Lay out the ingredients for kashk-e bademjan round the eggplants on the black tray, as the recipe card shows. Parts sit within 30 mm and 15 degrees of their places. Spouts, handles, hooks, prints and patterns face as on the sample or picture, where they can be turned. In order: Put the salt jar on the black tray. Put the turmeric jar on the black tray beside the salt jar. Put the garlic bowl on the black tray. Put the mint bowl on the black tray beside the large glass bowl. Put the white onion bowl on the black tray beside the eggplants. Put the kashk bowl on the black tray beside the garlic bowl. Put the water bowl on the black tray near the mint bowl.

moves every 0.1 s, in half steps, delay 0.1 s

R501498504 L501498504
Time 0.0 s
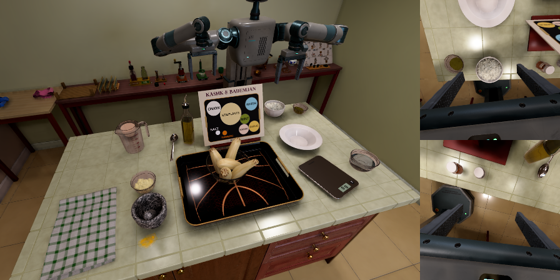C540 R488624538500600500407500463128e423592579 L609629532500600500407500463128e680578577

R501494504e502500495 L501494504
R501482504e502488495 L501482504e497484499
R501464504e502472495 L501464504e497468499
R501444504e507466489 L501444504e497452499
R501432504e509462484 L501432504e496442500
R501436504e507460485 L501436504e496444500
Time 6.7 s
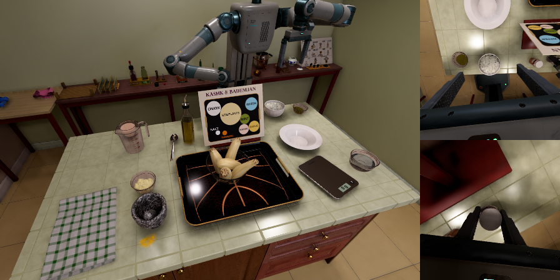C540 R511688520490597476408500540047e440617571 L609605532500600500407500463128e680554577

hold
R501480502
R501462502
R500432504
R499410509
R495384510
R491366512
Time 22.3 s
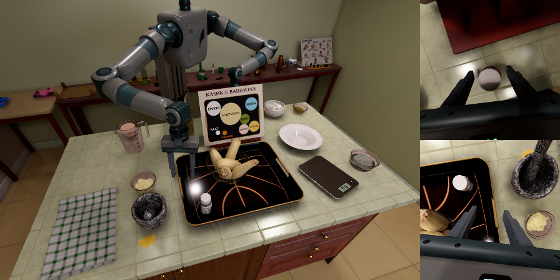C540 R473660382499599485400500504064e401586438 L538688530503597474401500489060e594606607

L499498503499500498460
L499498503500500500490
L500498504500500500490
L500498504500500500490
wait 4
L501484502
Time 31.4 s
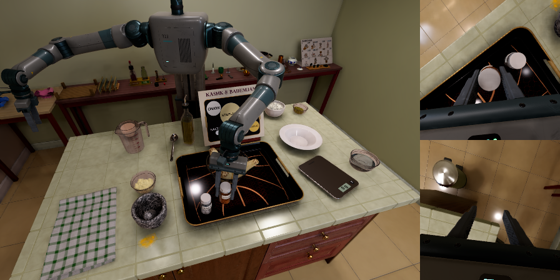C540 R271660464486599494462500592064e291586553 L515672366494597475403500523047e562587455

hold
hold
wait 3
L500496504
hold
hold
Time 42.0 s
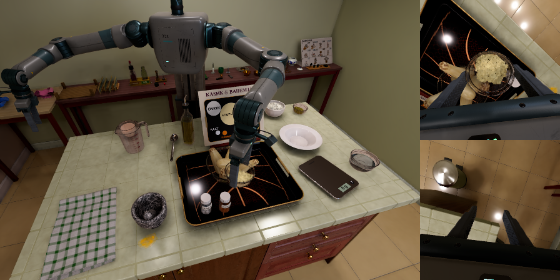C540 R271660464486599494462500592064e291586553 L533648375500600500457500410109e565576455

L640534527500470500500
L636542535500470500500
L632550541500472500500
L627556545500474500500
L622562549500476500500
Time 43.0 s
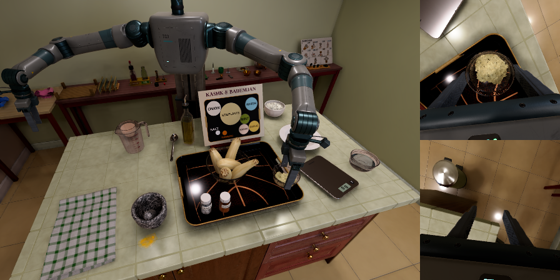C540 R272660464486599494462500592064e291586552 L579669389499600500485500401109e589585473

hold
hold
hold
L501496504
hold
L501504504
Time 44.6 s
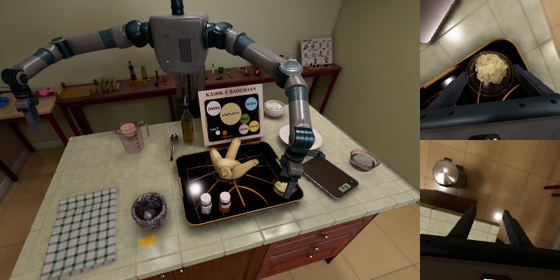C540 R271660464486599494462500592064e291586552 L581686390500600500486500401120e586594472

hold
L501500502
hold
hold
hold
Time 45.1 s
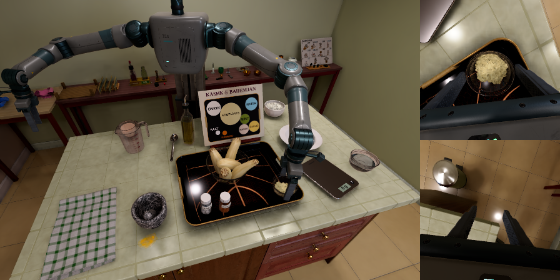C540 R271660464486599494462500592064e291586552 L581687390500600500486500401120e586594472

hold
L499498503
L498498501
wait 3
L499482503
L501464504e504478499
L505450513
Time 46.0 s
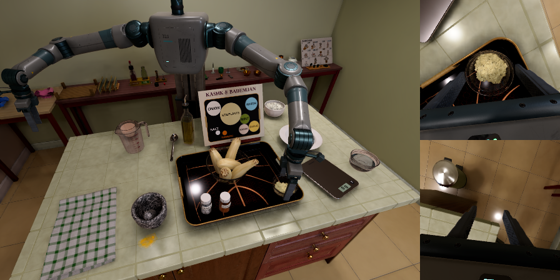C540 R271660464486599494462500592064e291586552 L581685390500600500486500401120e586593472

L512446526
L526454552
L539462577
L552470602501500502500
L561478618501500504500
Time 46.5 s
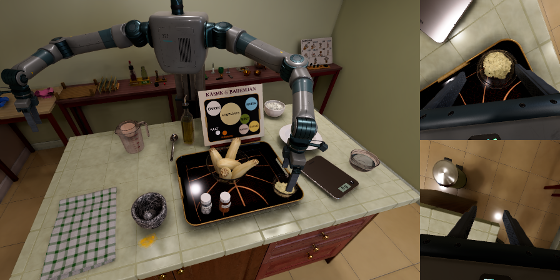C540 R271660464486599494462500592064e291586552 L585676398501600500486500401120e598586483

L564482628503502508500
L564486632502502510500
L564486632502500510500
L562488635502500510500
L564490634503500508500
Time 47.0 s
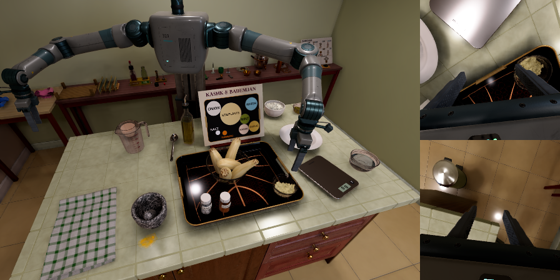C540 R271660464486599494462500592064e291586552 L597673424496600500485499401120e614581507

L564490634503500509500
L564492632503500509500
L564492632503500509500
L564494632501500508500
L564496634501500508500e521464609
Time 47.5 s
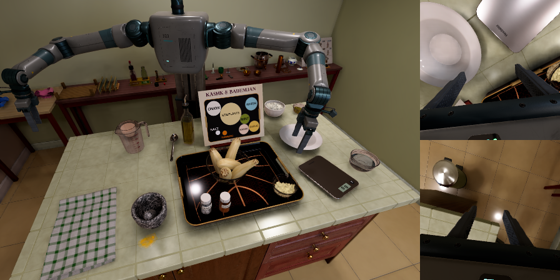C540 R272660464486599494462500592064e291586552 L610672450490599501485500401120e622574531

L564498632501500508500e514466608
L562500633503500509500e509472601
L560504634503500509500
L560506634503500509500
L560508635501500508500
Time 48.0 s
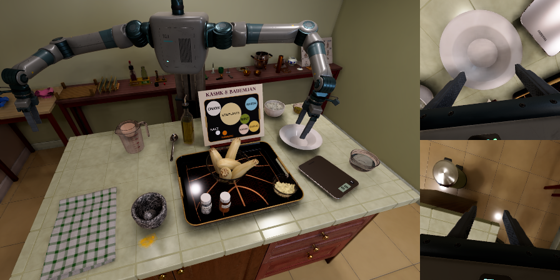C540 R271660464486599494462500592064e291586552 L622672477484599502485500401120e623567553

L560504635501500508500
L559502636501500508500e491478584
L559500636503500508500e488482579
L558500634503500508500e487488575
L558500634503500508500
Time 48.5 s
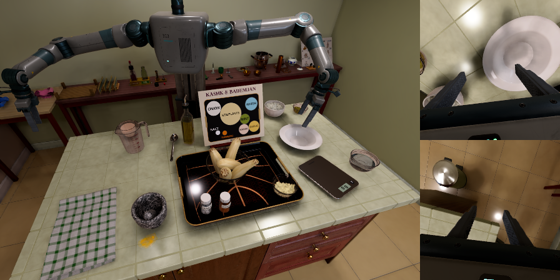C540 R272660464486599494462500592064e291586552 L634673504479598503485500401120e621562570

L558500634
L557498637501500504500
L557498637e481498569
L557498637501500502500e480498563
L554498629e482504556
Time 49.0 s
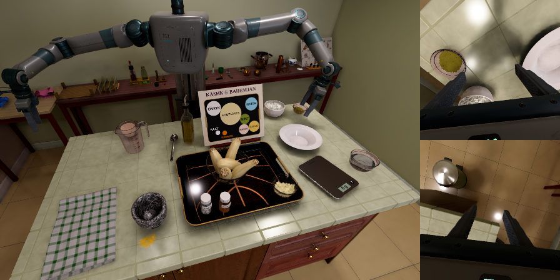C540 R272660464486599494462500592064e291587552 L646673531475597504485500401120e617561584

L550498618e483502547
L538498592e487508539
L527498569e489502528
L515498541
hold
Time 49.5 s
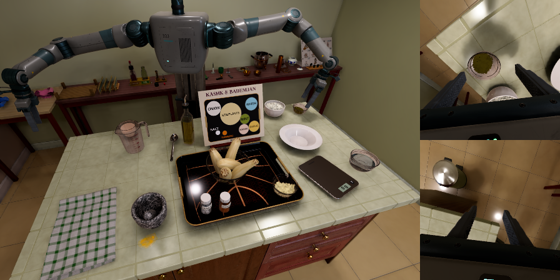C540 R272660464486599494462500592064e291587552 L654673551474597504485500401120e615561592

L503500508
hold
hold
hold
L492516503
L487536505
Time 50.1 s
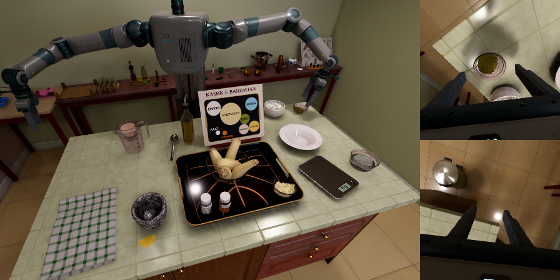C540 R272660464486599494462500592064e291587552 L655673552475597504485500401120e615562592

L479560506
L477574506
L479572506
L482560504
L489536504
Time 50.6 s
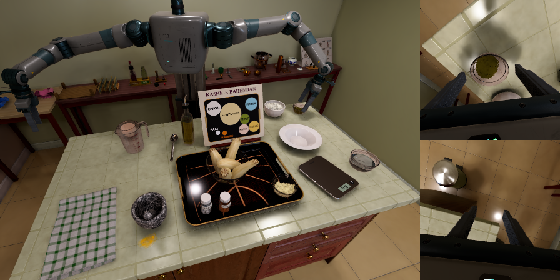C540 R272660464486599494462500592064e291587552 L651685553474597504485500401120e616567590

L495518504
hold
L501500502500500500460
L499500503500500500460
L498500501500500500460
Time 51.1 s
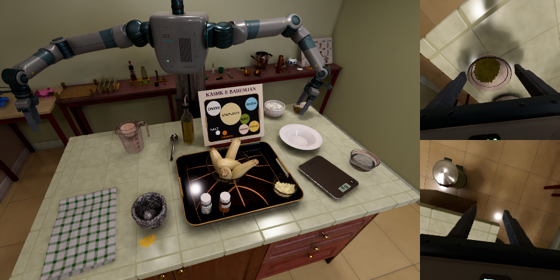C540 R272660464486599494462500592064e291587552 L650689553475597504485500401096e616568590

L498500501500500500490
L501500502500500500490
L501500502500500500490
hold
hold
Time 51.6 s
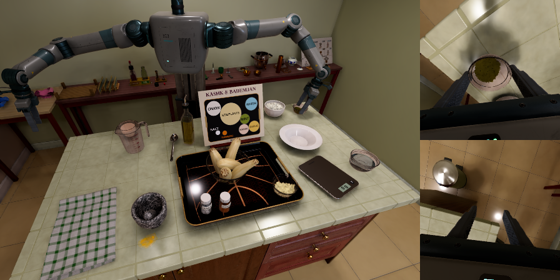C540 R272660464486599494462500592064e291587552 L650689553475597504485500401096e616568590

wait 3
L501482502
L497464499
L487446481e494470513
L472438459
L452436428
L437442404
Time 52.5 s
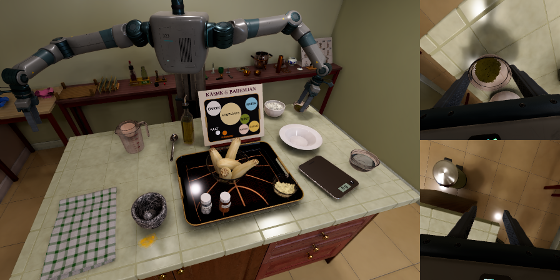C540 R272660464485599494462500592064e291586552 L647681549475597504485500401096e615562591

L426452386
L421462378e514484457
L420472376
L420478376
L420486374
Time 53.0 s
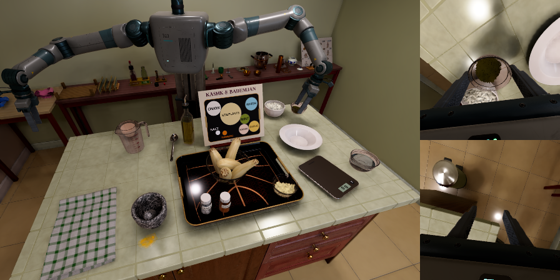C540 R272660464485599494462500592064e291586552 L633673526475597505485501401096e618557582

L420490374
L420494374e520522420
L420496374e518530417
L420498374e517536413
L418500375e514540405
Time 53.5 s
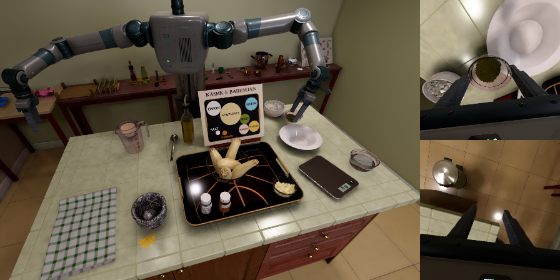C540 R272660464486599494462500592064e291587552 L617671500475597505485501401096e622562566

L418500375
L418500375
L417498373498500501500
L415498374
L416498375
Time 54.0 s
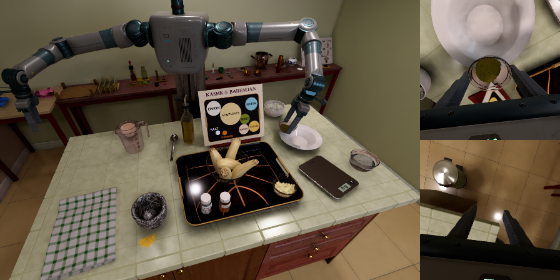C540 R272660464486599494462500592064e291586552 L601672474475597504485501401096e623569544

L417496377
L416496375
L414496376
L414496376498500501500
L414494376
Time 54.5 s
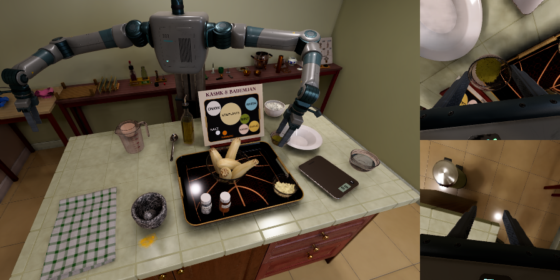C540 R272660464486599494462500592064e291586552 L584672448474597504485500401096e619578521

L414494376e449528372
L415494378e441528375
L419494383e437524380
L425494393e437522393
L440498418e444518412
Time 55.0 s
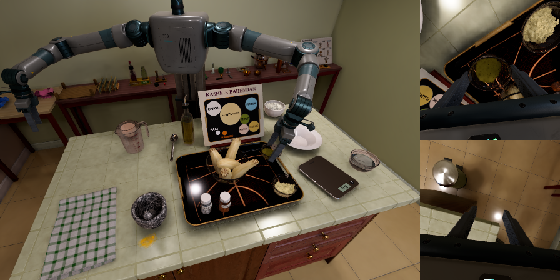C540 R271660464486599494462500592064e291586552 L567671423474596504485500401096e608584497

L456496439e458510439
L475496467
hold
hold
hold
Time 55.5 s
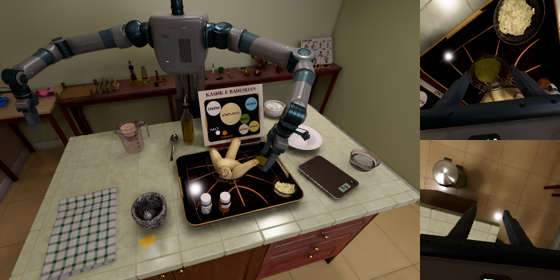C540 R271660464486599494462500592064e291586552 L560671413474597504485500401096e603585489

hold
hold
L500514500
L500532496
L496556489
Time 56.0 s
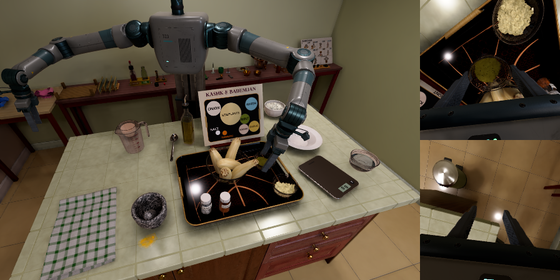C540 R271660464486599494462500592064e291586552 L560673412474597504485500401096e603586488

L491570480
L487570475
L484560474
L485544478
L489532483500500500512
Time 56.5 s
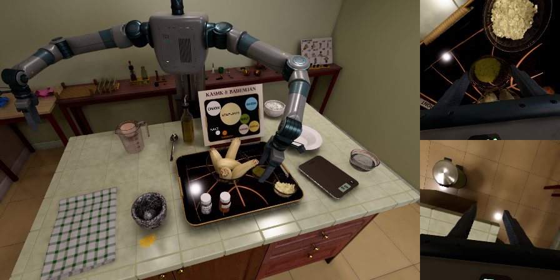C540 R271660463486599494462500592064e291586552 L557686407474597504485500401096e597593483

hold
hold
L500502500
hold
hold
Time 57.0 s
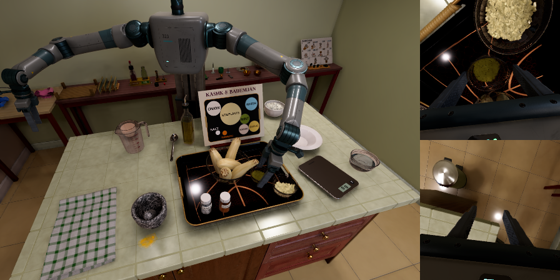C540 R271660464486599494462500592064e291586552 L556688406474596504485500401108e595594481

hold
L504480500
L511462502
L520440508
L528430518
L541430547
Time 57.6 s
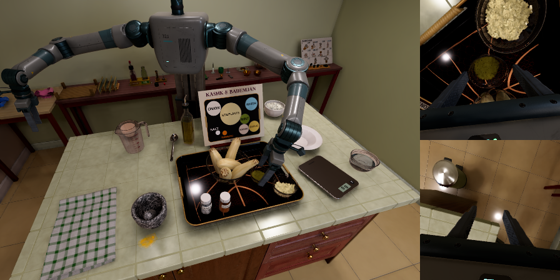C540 R271660464486599494462500592064e291586552 L558682406474597504485500401108e597591483

L552434577499500498500
L562444605501500497500
L566454623502500495500
L567462631505500492500
L563472637505500492460
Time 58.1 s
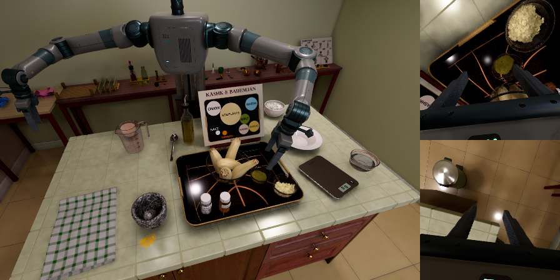C540 R271660464486599494462500592064e291586552 L569671423476597504485500401108e611583502

L560478640507500489460
L559484642507502489460
L555488644507502489462
L555490644507502489500
L553490645507500489500
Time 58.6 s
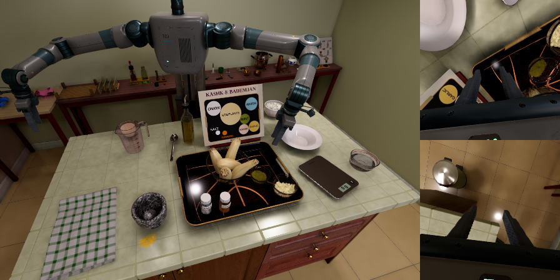C540 R271660464486599494462500592064e291586552 L581667451484598507485505401031e620576525

L555488644507500489500
Re501502497 L555486644507500489500e516464620
L555484644507502489500
L553484645507502489500
L553486645507502489500
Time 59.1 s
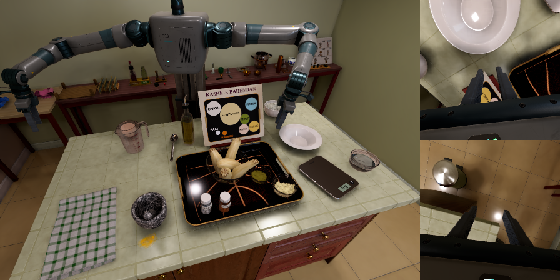C540 R271660464486599494462500592064e291586552 L592664480492599511485510402031e623568551

L551488645507500489500e490458623
L549490646506500487500e483454621
L543498646505500490500e476458620
L535506647505500490500e471456617
L524516640e467460608
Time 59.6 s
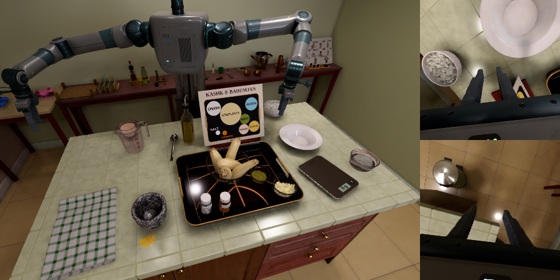C540 R271660464486599494462500592064e291586552 L601663509500599515486514402031e620559576

L513524627e467464591
L503526601e474474567
L499524573502500499500
L498516541
L499508520
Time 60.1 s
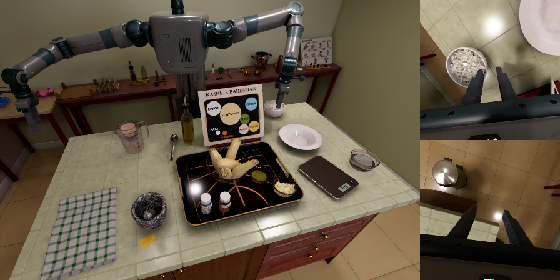C540 R271660464486599494462500592064e291587552 L603667530502599516486516402031e614554589

hold
hold
hold
L502518506
L503538509500502500500
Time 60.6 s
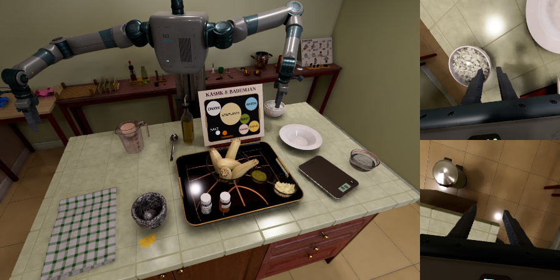C540 R271660464486599494462500592064e291586552 L603669532503599516486516402031e614554590

L505562513
L506574515e514528469
L505572513e514528469
L504560511e511524479
L501536508
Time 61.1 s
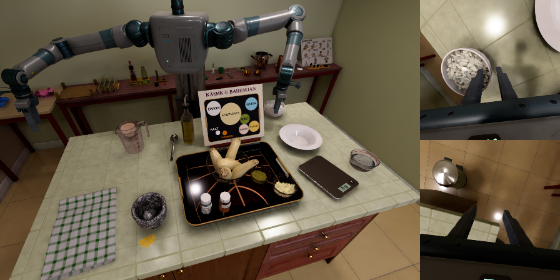C540 R272660464486599494462500592064e291587552 L604682534503599516485517403031e617558584

L500518506
hold
L501502502500500500468
L501500502
hold
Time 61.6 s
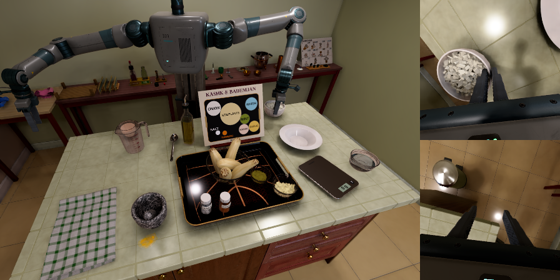C540 R271660464486599494462500592064e291587552 L604684535503599516485516402005e618559583

hold
hold
hold
hold
L501496502
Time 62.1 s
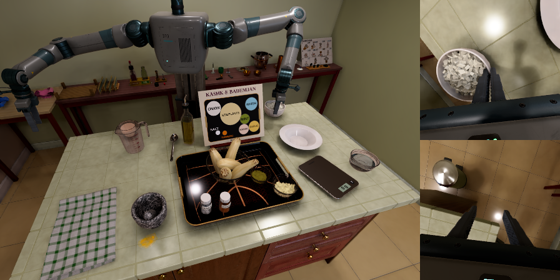C540 R271660464486599494462500592064e291587552 L604684535503599516485516402005e617559584

L501482502
L502464499
L503436490
L506414475e490478519
L505394449e495484508
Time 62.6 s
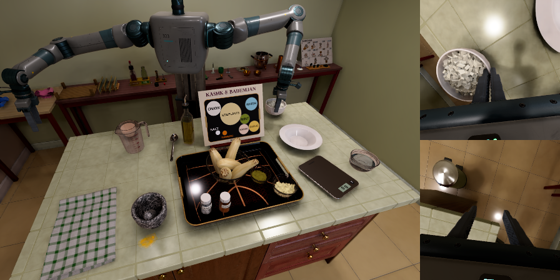C540 R272660464485599494462500592064e291587552 L604677533502599515485516402005e616556587

L506388423
L503390403
L498402390502498499500
L489414383502496499500e526524420
L480426375502494499500
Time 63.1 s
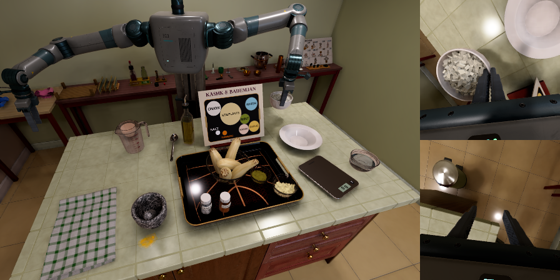C540 R272660464486599494462500592064e291587552 L605656514502599516486516402005e618556579

L468438371502490499500
L458450368502488499500
L445462369502488499500
L435470370500488500500
L425476376500486500500
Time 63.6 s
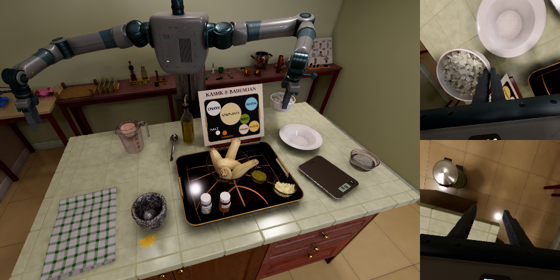C540 R272660464485599494462500592064e291587552 L596647487501599516494517402005e623564555

L414480382500486500500
L404482390502486499500
L396484396502486499500
L388484403502486499500e470544353
L382486411502486499500e461538359
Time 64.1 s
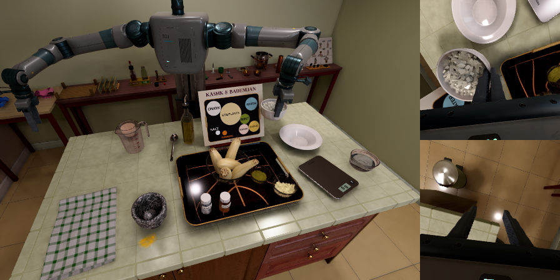C540 R272660464485599494462500592064e291586552 L577645464500599516504516401005e621574526

L375484420500488500500e454528363
L371484428501488502500
L366482436501488502500
L363482442503486501500
L361482447503486501500
